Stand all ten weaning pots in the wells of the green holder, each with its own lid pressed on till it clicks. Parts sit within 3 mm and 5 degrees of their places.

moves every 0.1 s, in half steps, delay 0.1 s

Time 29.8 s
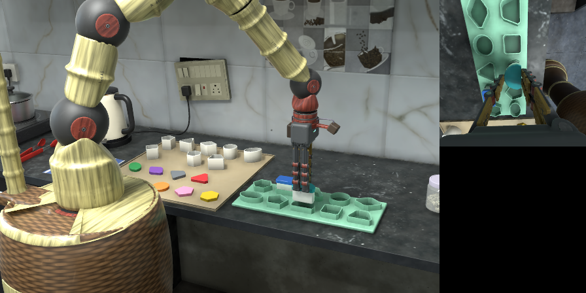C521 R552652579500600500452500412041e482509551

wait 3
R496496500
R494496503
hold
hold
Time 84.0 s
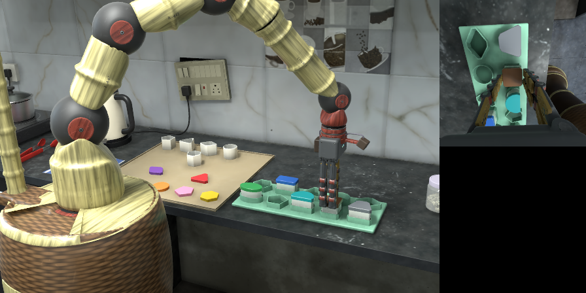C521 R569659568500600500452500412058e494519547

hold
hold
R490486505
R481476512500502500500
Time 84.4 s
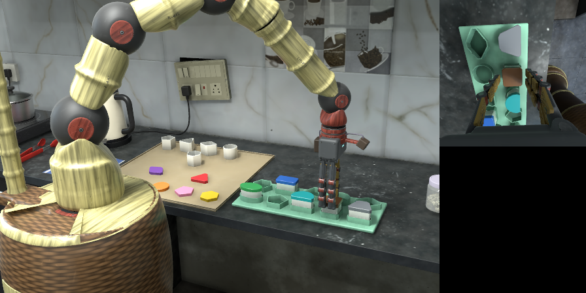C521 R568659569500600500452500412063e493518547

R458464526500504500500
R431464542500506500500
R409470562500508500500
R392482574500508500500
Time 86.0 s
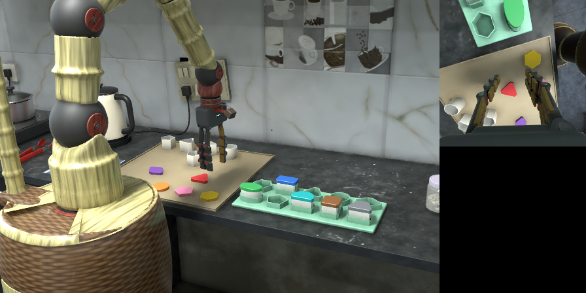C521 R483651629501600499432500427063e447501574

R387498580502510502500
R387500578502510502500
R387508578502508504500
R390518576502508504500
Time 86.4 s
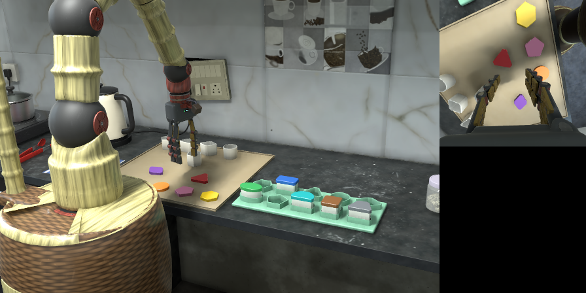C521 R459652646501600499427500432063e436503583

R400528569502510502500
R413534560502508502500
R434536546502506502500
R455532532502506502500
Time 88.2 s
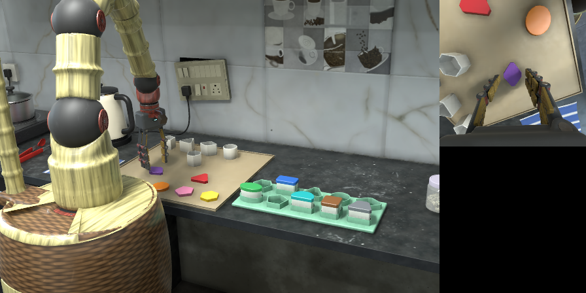C521 R437664662500600500422500437063e426513597

R500508498
R502516498
R502518498
R502516498
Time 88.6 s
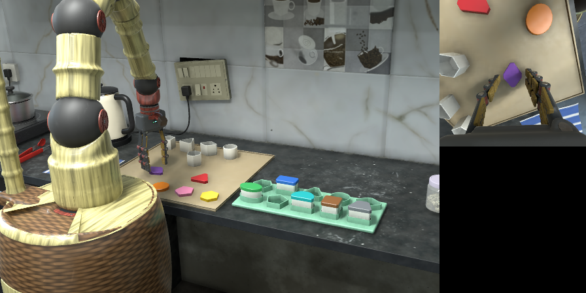C521 R437667662500600500422500437063e427515599

R500508500
R500502498
hold
hold
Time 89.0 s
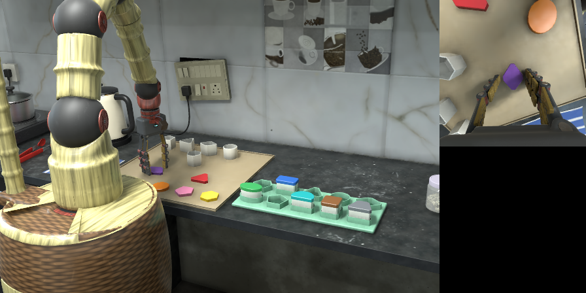C521 R437669662500600500422500437063e427516600

hold
R500496498500500500476
hold
hold
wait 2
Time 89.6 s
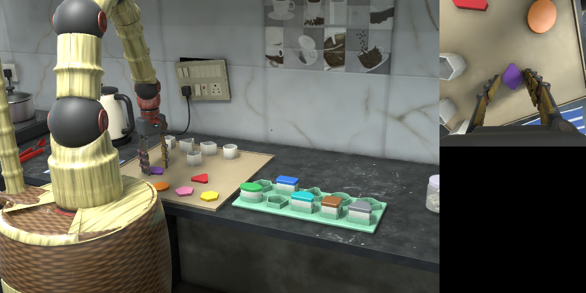C521 R437669662500600500422500437062e427516600

R502498498
hold
hold
hold
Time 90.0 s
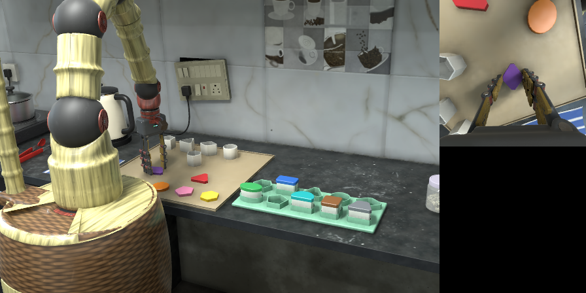C521 R437669662500600500422500437049e427516600

hold
hold
hold
R502486498
R504472500
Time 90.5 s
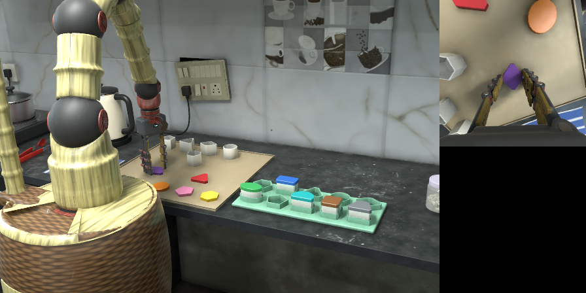C521 R437669662500600500422500437049e427516599

R513448511500496500500
R526432524500490500500
R548430546500482500500
R568440564500476500500
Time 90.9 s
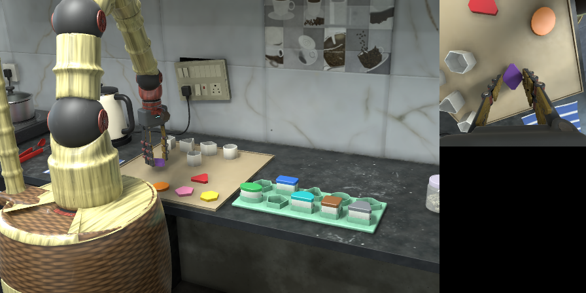C521 R441658666500600500425500433049e429511597

R583458579500474500500
R588472585500472500500
R588488585500472500500
R583498579502472500500
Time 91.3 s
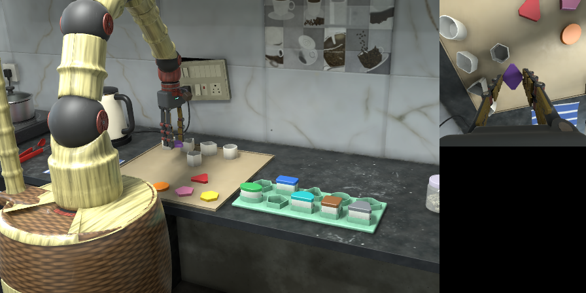C521 R458651683499600499440499420049e438519605

R574506568504472500500
R561508557504474498500
R546510542504480498500
R531512529502486498500
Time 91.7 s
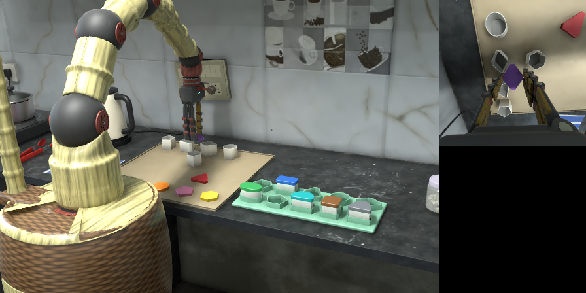C521 R473652698499600499457499410049e445530613

R517508515
R508504503502496500500
hold
R500498496
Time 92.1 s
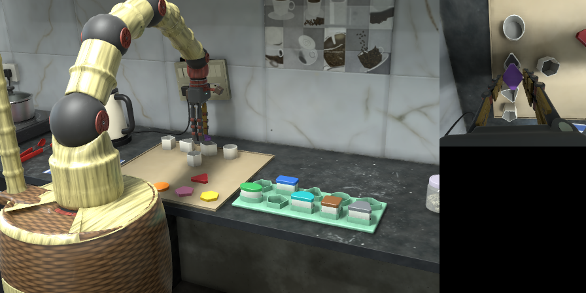C521 R477655701500600500462500408049e446532614

hold
hold
hold
hold
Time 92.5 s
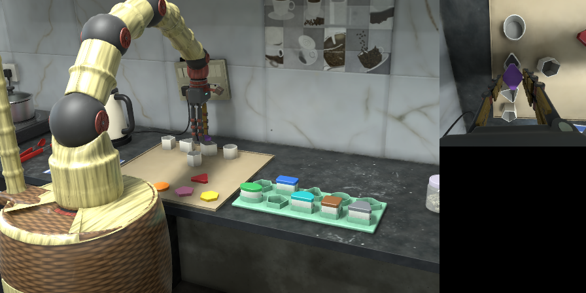C521 R477655701500600500462500408049e446533614

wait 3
R508496495
R515498493
R521502488500502500500
R525506488
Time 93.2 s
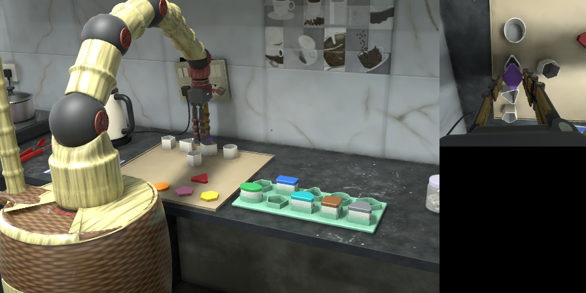C521 R479655700500600500461500408049e448533614

R519508488
R511508493
R506510495
R502510496
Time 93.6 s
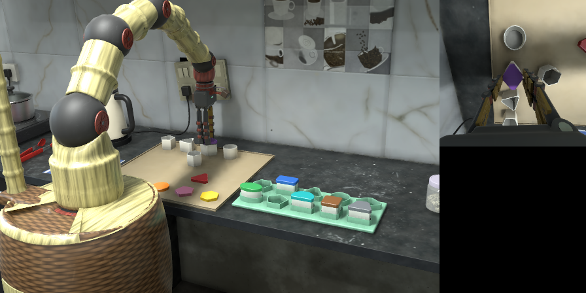C521 R482658699500600500461500408049e449535614

R500508496
R500506496
R500504496
R502502498
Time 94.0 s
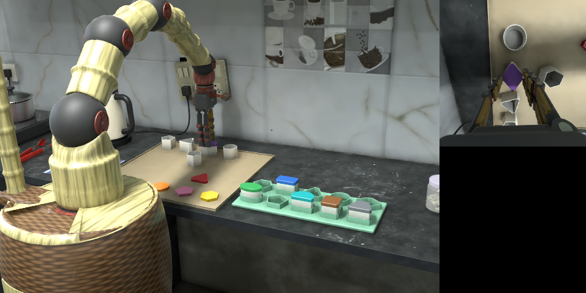C521 R482660699500600500461500408049e450535614

hold
R500502496
R500502496
hold
R500504496
R500506496
R500510496
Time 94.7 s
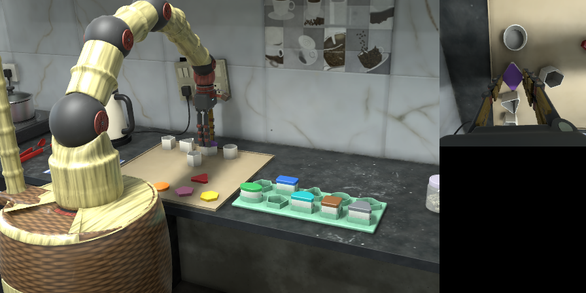C521 R482660699500600500461500408049e450536615

R500516496
R500518496
R500520496
hold
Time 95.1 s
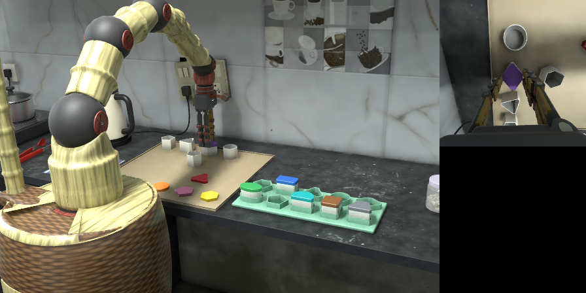C521 R482660699500600500461500408049e450537615

hold
R500496496
R499472494
R503442492
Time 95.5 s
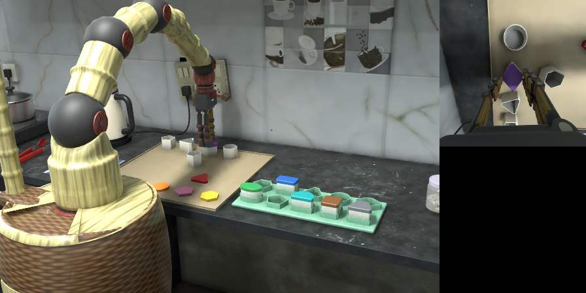C521 R482660699500600500461500408049e450535614

R511418483
R529422463
R547442444500502500500
R570464426
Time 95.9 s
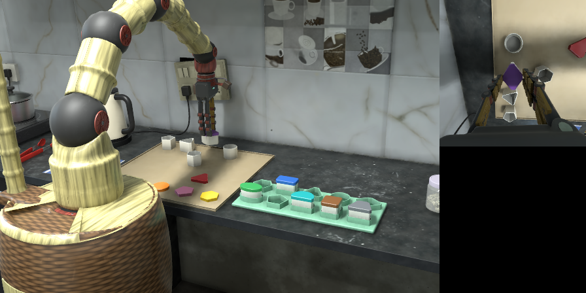C521 R486646694500600500461501408049e451524607

R585480412
R592492403498502500500
R594494401
R592496401498502500500
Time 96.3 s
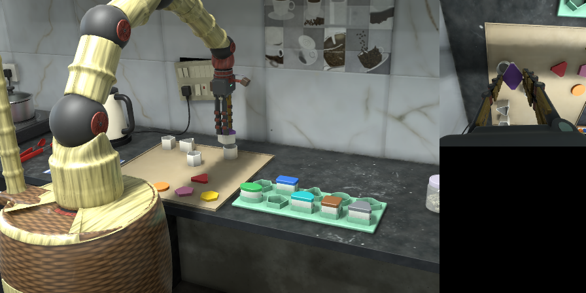C521 R504643676500600501460500409049e459518596

R592496401
R592496401500502498500
R592496401500504498500
R592496401
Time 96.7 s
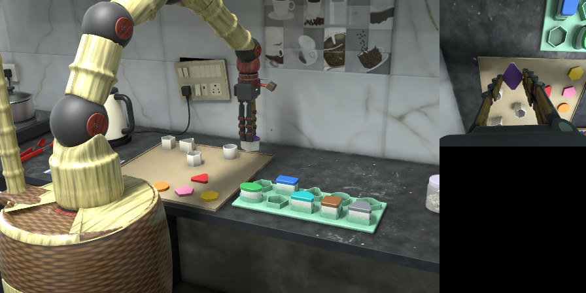C521 R524643655500600501458501409049e468515585

R592498401
R592498401498502500500
R592496401
R592496401500502498500
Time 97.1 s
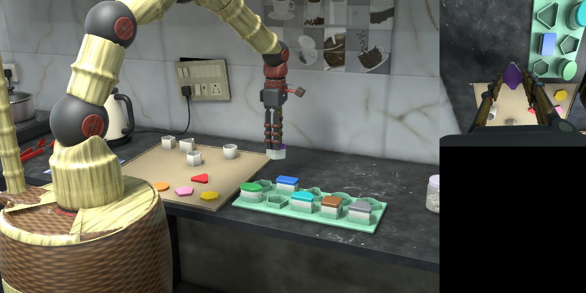C521 R543642634499600501457500410049e478515576

R590498404500502498500
R590498404498504498500
R592496403
R590496404
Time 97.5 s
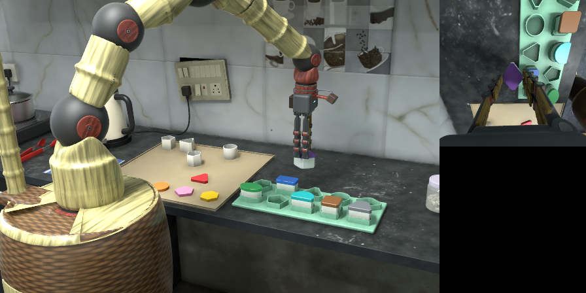C521 R563643613499600500455500411049e488518566

R590496406500502498500
R588498406
R584498408500502498500
R575504417500502498500
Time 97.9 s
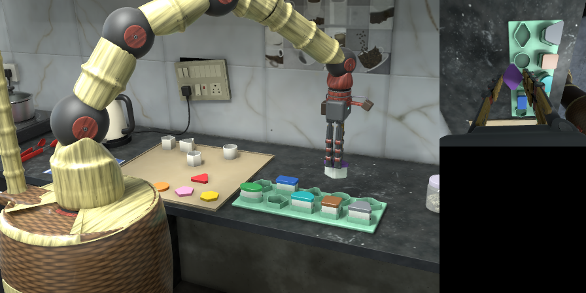C521 R583643593499600501454500411049e498524557

R564512430
R548520450498502498500
R531526465
R514528481
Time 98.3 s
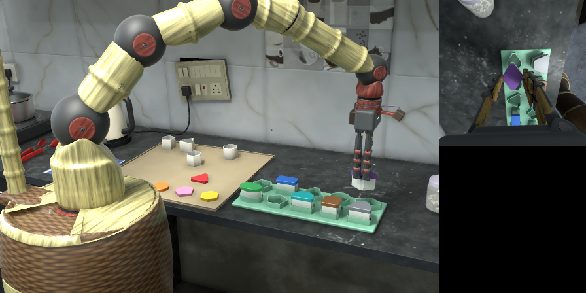C521 R596647579499600500453500412049e506531552

R505524491
R500516498
R498510498
hold
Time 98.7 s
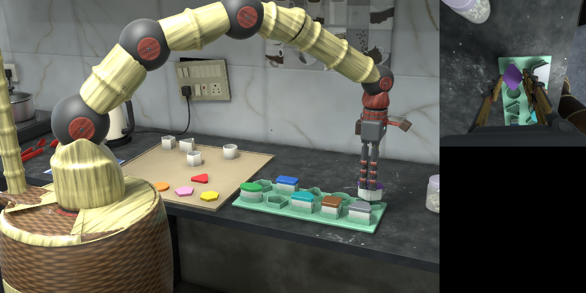C521 R598652577500600500453500412049e508534551

hold
R496496500
R496496500
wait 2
R496496500
R494494501
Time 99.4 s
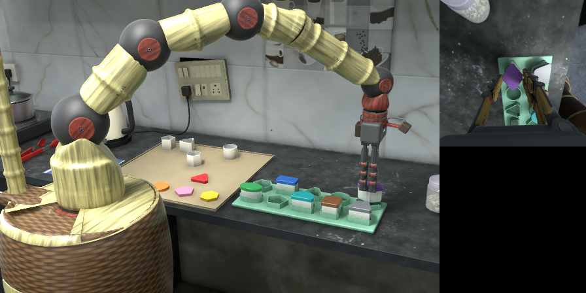C521 R597653577500600500453500412049e508534552

hold
hold
R496496500
hold
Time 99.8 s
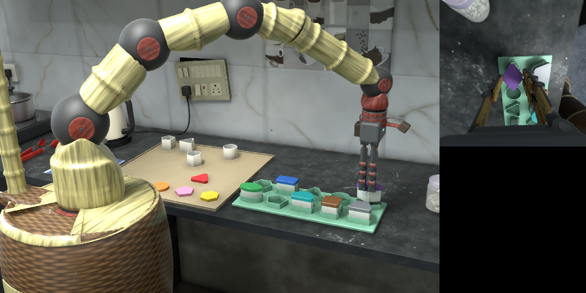C521 R597653577500600500453500412049e507534552

R496492500
R496484498
R498474498
R498464498
R498466500
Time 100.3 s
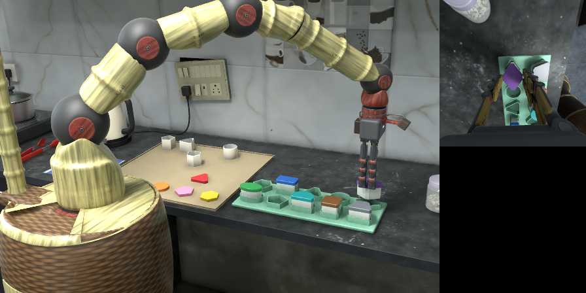C521 R597649577500600500453500412049e506532551

R496478500
R496498500
R498512500
R498520498
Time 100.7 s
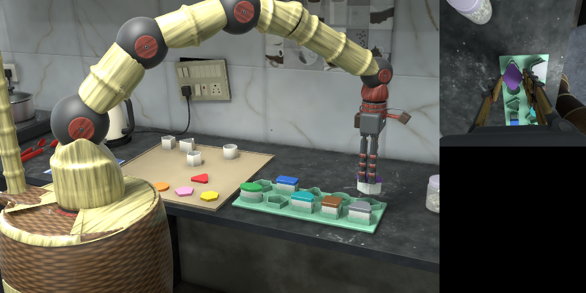C521 R597648577500600500453500412049e506532551

R498520498
R496514498
R496508498
R496504500
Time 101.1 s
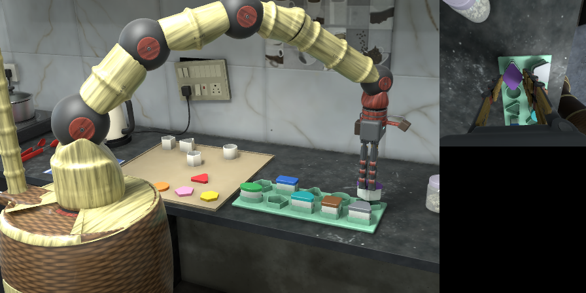C521 R597652577500600500453500412049e507533552

hold
hold
R498496498
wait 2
R496500500
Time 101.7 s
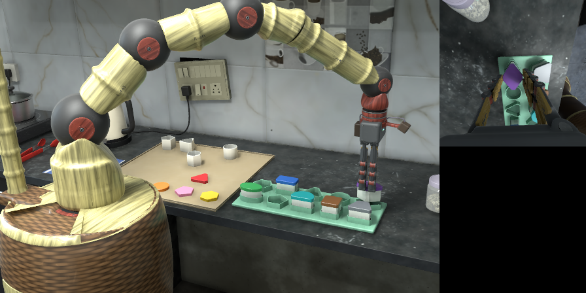C521 R597652577500600500453500412049e507534552

R496506500
R496512498
R496516498
R496520498
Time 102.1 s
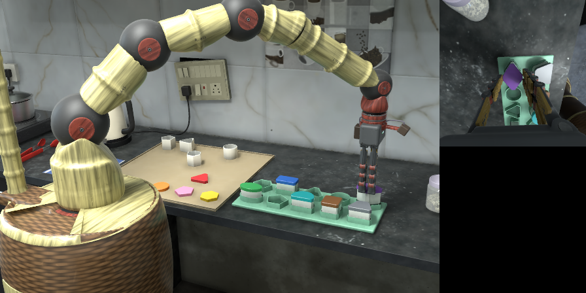C521 R597656577500600500453500412049e508535552

R496520500500502498500
R496514498
R496506498
R496504498
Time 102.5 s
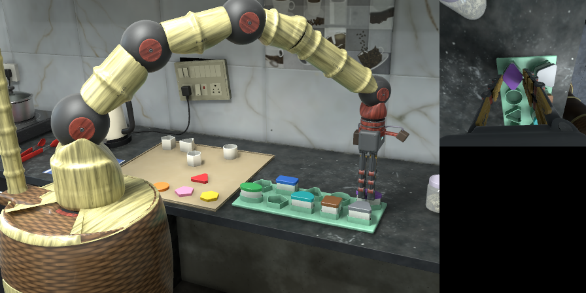C521 R597659577501600500452500412049e508537552

hold
hold
R496500498500500502516
R496498498
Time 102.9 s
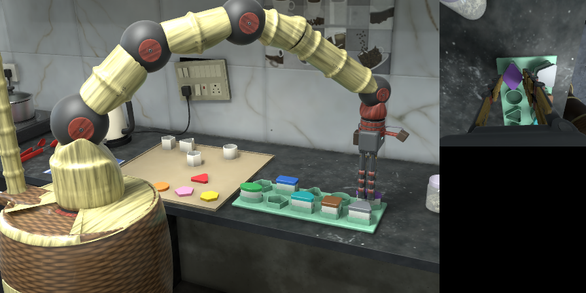C521 R597659577500600500452500412049e509537552

hold
R496498498
hold
hold
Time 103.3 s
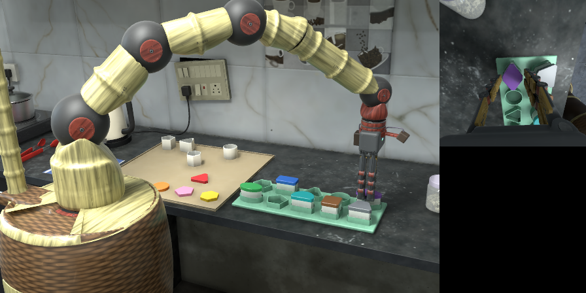C521 R597659577500600500452500412064e509537552

hold
hold
R496486500
R494476501
R482464504
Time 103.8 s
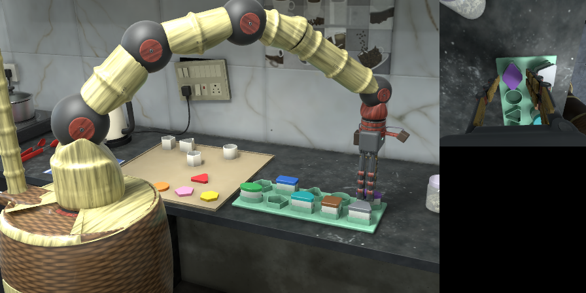C521 R597658577500600500452500412065e508536552

R463462507500502500500
R433468516500504500500
R404480523500506500500
R382490529500506500500
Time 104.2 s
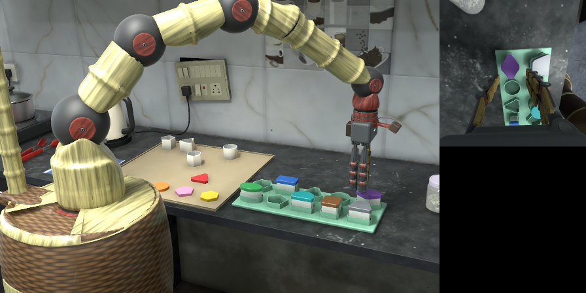C521 R587652580500600500450500413065e499525553

R372492531500506500500
R368494532500506502500
R368496532500508502500
R368498532500508502500
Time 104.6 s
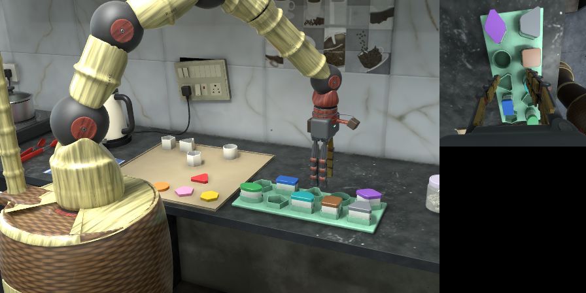C521 R560651587501600500446501416065e484512556

R368498532500506502500
R366496532500506502500
R366496532500508502500
R368498534500508502500
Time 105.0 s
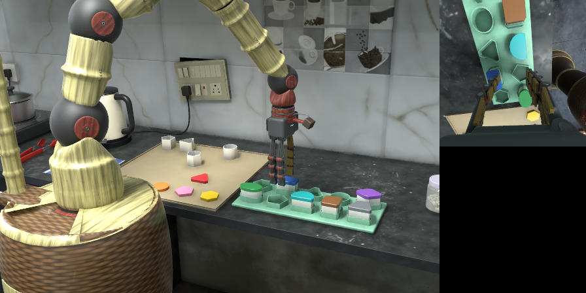C521 R532651594501600500442501419065e469503558

R370502534500506502500
R370510532500506502500
R374520531500506504500
R386530526500506504500
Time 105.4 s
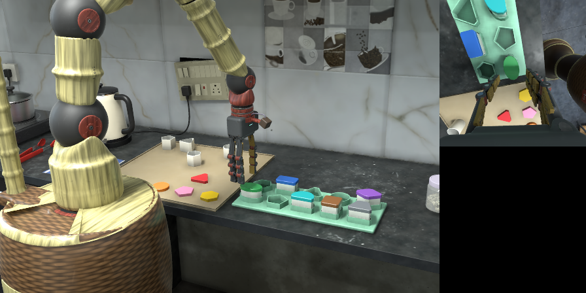C521 R505653601502600500437501422065e456500562

R404536525500506502500
R427536519500506502500
R449530513502504502500
R470522507
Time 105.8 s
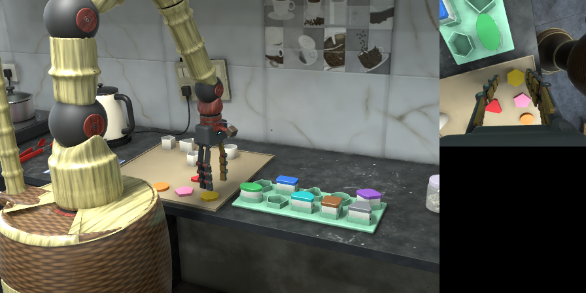C521 R486661607501600499434500425065e451502567

R486514501
hold
R500500498
hold
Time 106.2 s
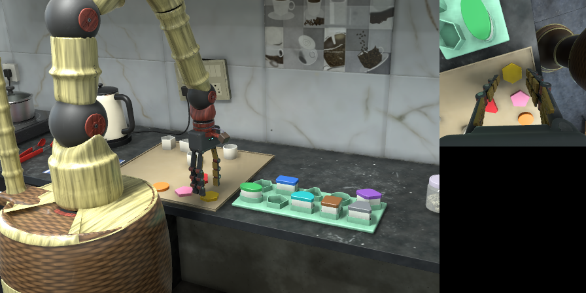C521 R483664607501600500434500425065e451503568

hold
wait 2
R502498498
hold
R502498498
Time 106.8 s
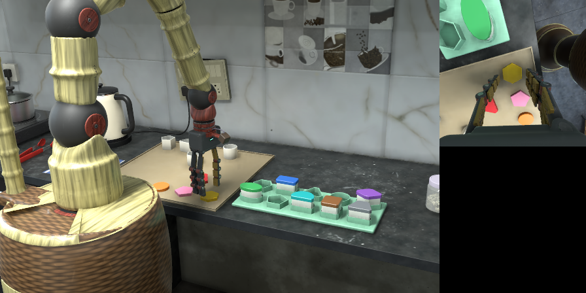C521 R483664607500600500434500425065e451503569

hold
hold
R500504496
R502510496
R502516498
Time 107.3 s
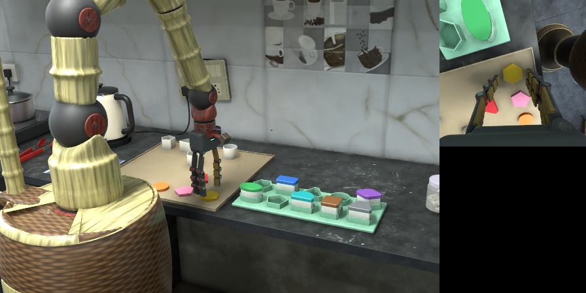C521 R484665607500600500434500425065e452504569

R502518498
R500516498
R500510498
R500504498
